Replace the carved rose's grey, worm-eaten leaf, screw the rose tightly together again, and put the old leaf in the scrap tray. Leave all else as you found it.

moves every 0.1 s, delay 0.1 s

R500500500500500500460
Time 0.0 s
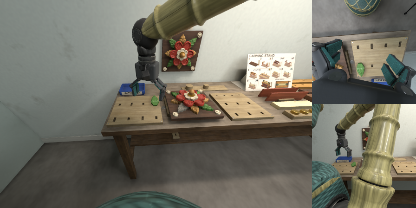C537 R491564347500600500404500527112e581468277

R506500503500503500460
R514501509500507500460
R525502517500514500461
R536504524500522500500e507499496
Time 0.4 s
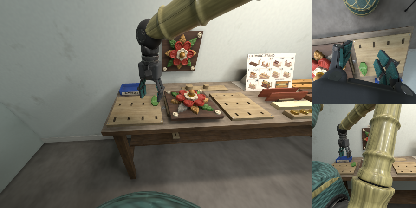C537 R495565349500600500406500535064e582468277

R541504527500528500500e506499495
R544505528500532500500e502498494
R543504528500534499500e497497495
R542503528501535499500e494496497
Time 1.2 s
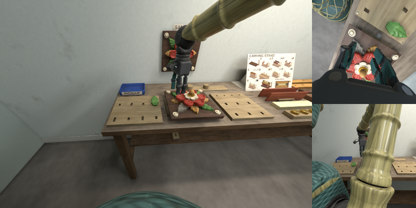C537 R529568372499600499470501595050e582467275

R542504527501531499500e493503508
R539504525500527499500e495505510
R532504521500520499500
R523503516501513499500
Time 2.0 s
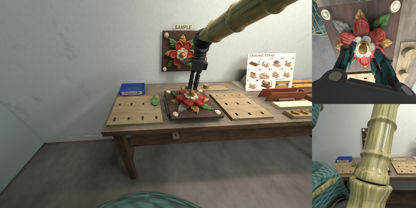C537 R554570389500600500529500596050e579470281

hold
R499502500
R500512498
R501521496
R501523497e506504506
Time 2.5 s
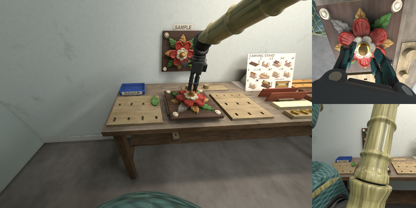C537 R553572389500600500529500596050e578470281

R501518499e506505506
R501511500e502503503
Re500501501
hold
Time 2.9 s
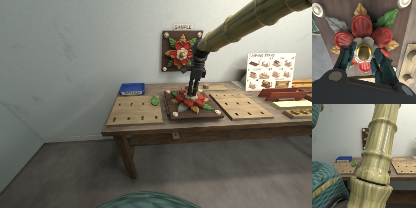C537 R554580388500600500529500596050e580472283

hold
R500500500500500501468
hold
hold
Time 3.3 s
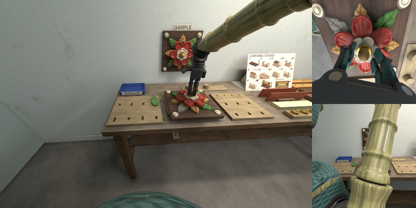C537 R554580388500600500529500596050e580472284

hold
hold
hold
hold
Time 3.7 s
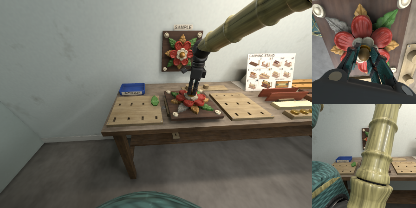C537 R554580388499600500529500596029e581472284

hold
R500500500500497499500
R500500500500487499500
R500500500500474500500
R500500500500459501500e532511503
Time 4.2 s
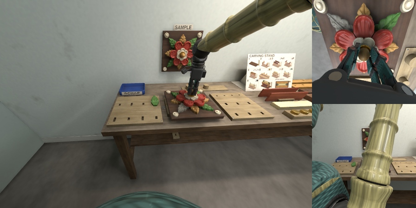C537 R554580388500600500521500598029e582472284

R500500500500449501500e541516505
R501500500500446501500e543520506
R501500501500445501500
R501500501500444501500e538524507
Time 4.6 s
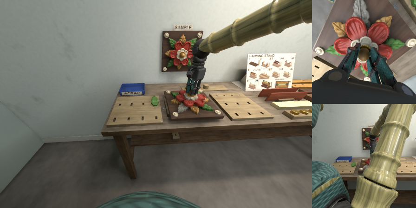C537 R554580388500600500453500588029e596478286

R500500501500444500500e537526508
R500500502500445500500
R500500502500445501500e530525508
R500500502500445501500e529526508
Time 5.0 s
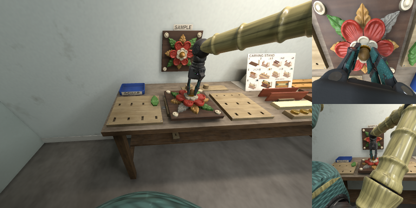C537 R554580388501600500401501514029e611488289

R501500502500445501500
R500500502500445501500e523526508
R500500502500445501500
R500500502500445501500e520526508
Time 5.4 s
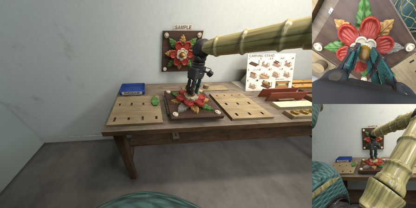C537 R554580388501600500417500444029e622498292

R500500502500445501500
R500500502500444501500e516524508
R500500501500444501500
R500500501500446501500e513523507
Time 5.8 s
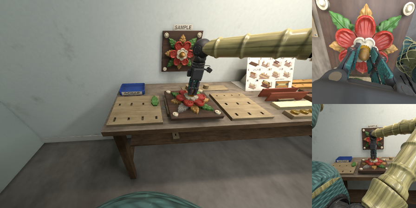C537 R554580388501600500486500401029e629508296

R500500501500447500500
R500500501500447500500e510521507
R500500501500448500500
R500500500499448500500e508520507
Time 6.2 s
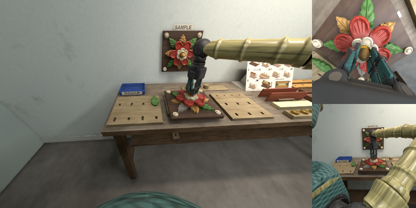C537 R554580388500600500562500422029e634517298

R500500500499447500500
R501500500499447500500e506518506
R501500500500448500500
R501500500500448500500e505517505
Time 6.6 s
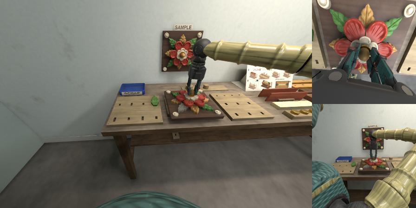C537 R554580388500600500600500500029e637525301

R501501500500447500500
R502501500500459500500e504513504
R502501500500481500500
R502501500500495500500
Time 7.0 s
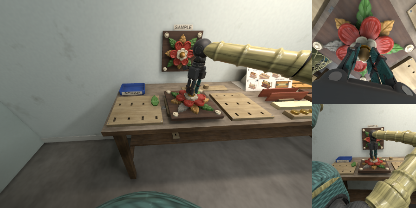C537 R554580388500600500579500561029e639531303

hold
hold
R500500500500500500500
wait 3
R500500500500500500500
hold
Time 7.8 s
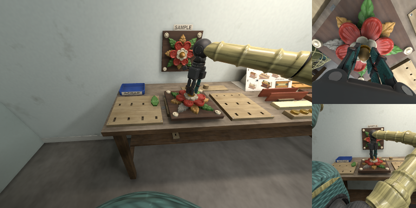C537 R553580388499600501578500563029e639532303

hold
hold
R501500500499515499511
R502500500499530499500e497491498
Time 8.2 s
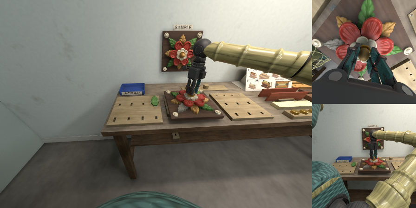C537 R553580388499600501577500563029e639532303

R501500500500541500500
R500501500500549500500e497487495
R499500499500552500500
R498499500500552500500e494484495
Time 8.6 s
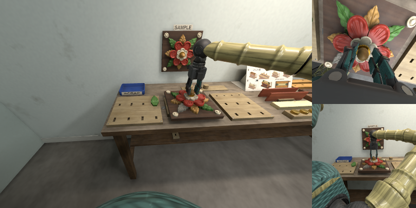C537 R554580388500600500600500500040e637527301

R499499500500553500500
R500500500500553500500e494483494
R500499500500552500500
R499499500500552500500e492482494
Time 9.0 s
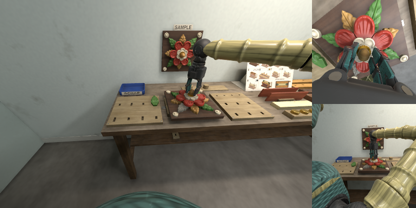C537 R554580388500600500570500429040e634519299

R499499500500553500500
R500499500500553500500e491481494
R500499499500553500500
R500500499500554499500e488480493
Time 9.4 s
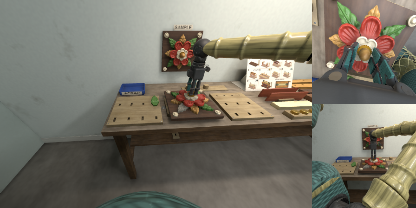C537 R554580388499600500498500400040e630511296

R499499500500555499500
R499499500500555500500e484478493
R499499500500555500500
R499500500500555500500e482478493
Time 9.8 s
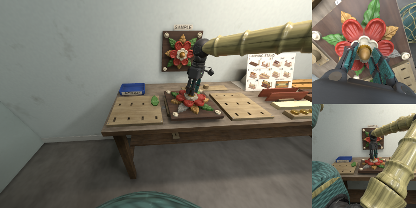C537 R554580388500600500425500434040e624502293

R499499500501555500500
R500499499500555500500e478477492
R500499499500555500500
R499500500500555500500e472477493
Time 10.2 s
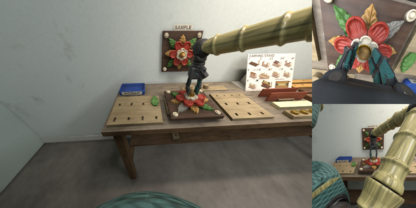C537 R554580388499600500401499512040e615492290

R499499500500555499500
R500499500500555499500e468478494
R499499500500555500500
R499500500500554500500e464480494
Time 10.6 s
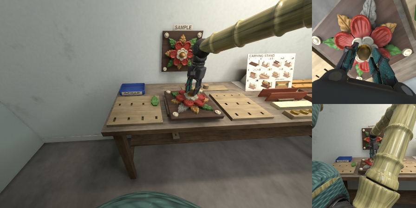C537 R554580388500600500442500582040e602481287

R499499500500554500500
R499499499500555499500e459483494
R500499500500543499500
R500500500501520500500
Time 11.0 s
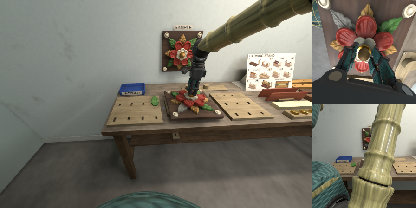C537 R554580388500600499519500598040e585473284

R500500500501505500500
R500500499500500500500
hold
R500500500500492500478
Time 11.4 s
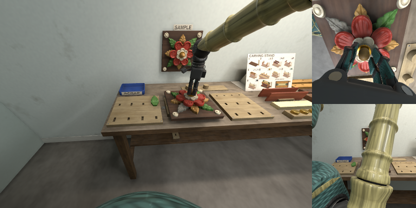C537 R554580388500600500529500596040e581472283

R500500500500480500500
R500500500500466500500e528510504
R500500500500454500500
R500500500500447501500e541519506
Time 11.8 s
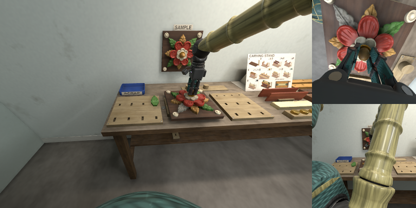C537 R554580388500600500492500600029e587474284

R500500501499445501500e542523507
R500500501499444500500
R500500501500444500500e536524508
R500500501500445501500
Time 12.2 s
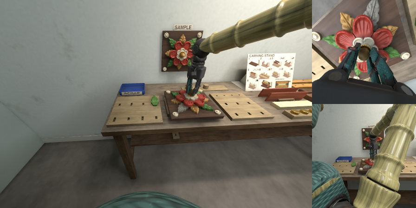C537 R554580388500600500428500569029e603482287

R500500501500445501500e531526508
R500500502500444500500
R500500502500444501500e526526508
R500500502500445501500e525527509
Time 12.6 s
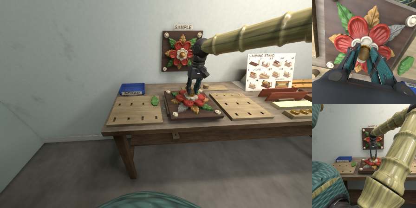C537 R554579388500600500400500493029e616492290

R500500502500445501500
R500500502500444501500e520525507
R500500502500444501500e520526507
R500500502500445501500
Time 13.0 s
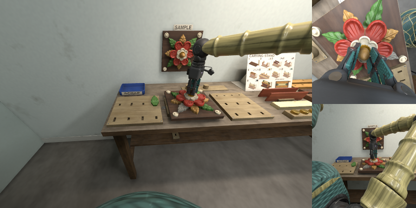C537 R554579388501600499447500415029e625503294

R500500501500445501500e515523507
R500500501500445501500
R500500501500446501500e512523507
R500500501500447500500
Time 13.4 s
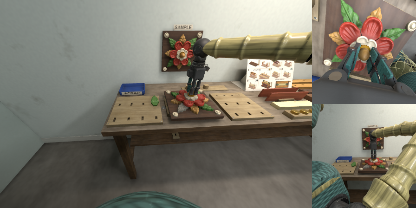C537 R554579388500600500527500404029e631512297

R500501501500447500500e510521506
R500501501500447500500
R500501501500447500500e508519506
R500501500500447500500
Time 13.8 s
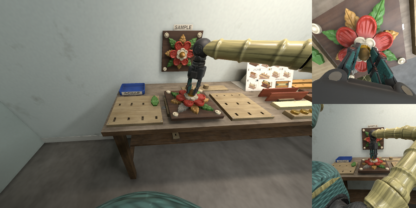C537 R554579388500600500588500452029e635520299

R501501500500447500500e507519506
R501501500499447500500
R501501500499447500500e505517505
R501501500500451500500
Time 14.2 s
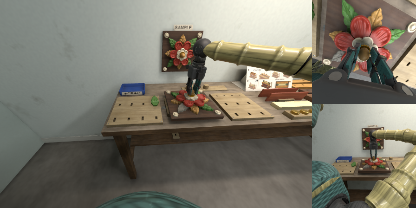C537 R554579388500600500596500529029e637528302

R501501500500469500500
Re502506501
hold
hold
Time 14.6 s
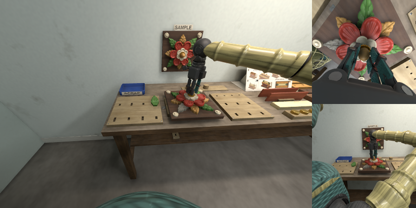C537 R554579388500600500579500562029e639532303

R500500500500500500500
hold
hold
hold
R500500500
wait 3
R500500500500502500511
R501500500500513500500
R501501500500527500500
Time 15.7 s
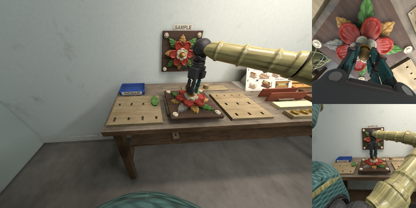C537 R553579388500600500579500561032e638532303

R500500500500540500500e497490497
R500500500500548500500
R500500500500551500500e496486495
R499498500500552500500
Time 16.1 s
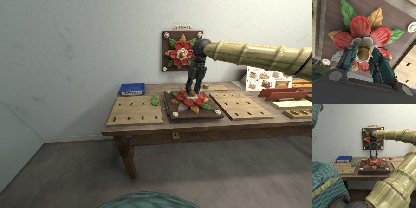C537 R554580388500600500599500510040e637527301

R499499500500553500500e495484495
R500499500500553500500
R500500500500552500500e494483494
R499499500501552500500
